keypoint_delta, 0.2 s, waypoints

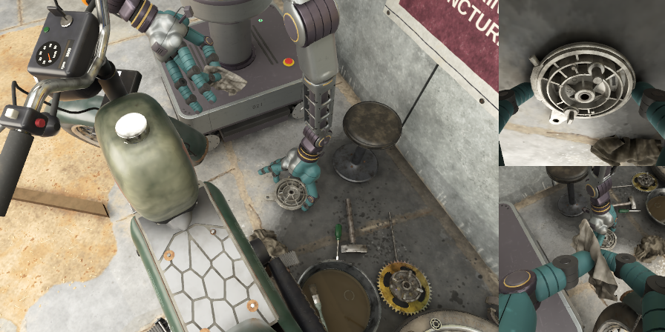R -124 791 818, 73 67 -12, -17 0 -99, 0, tips 0 3 221, 37 149 218, 0 29 231, -37 149 218. L 137 1319 642, -20 97 -17, 65 0 -76, 142, tips 0 88 232, 37 -147 220, 0 -83 234, -37 -147 220. Camera 1347, -2 86 50, 100 3 0

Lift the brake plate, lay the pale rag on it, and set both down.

R500500500t500507496i500499500m500487496r500500500 L500503500493497509512501487t500478500i500511507m500538498r500511507
